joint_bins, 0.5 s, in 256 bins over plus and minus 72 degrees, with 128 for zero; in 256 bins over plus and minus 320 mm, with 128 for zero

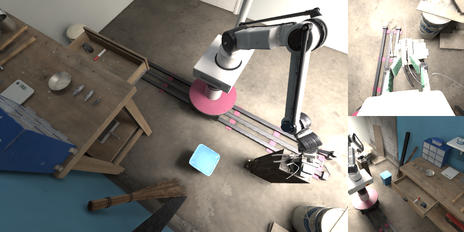R joints 34 49 143 28 68 -54, 741 -343 693, 56 15 -82, 26 -96 0, 26. Torso joints 161. Base. Camera 198 -868 1689, -25 29 -92, 83 55 -5

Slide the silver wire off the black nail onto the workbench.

127 133 130 127 127 130 40 128 128 128 128
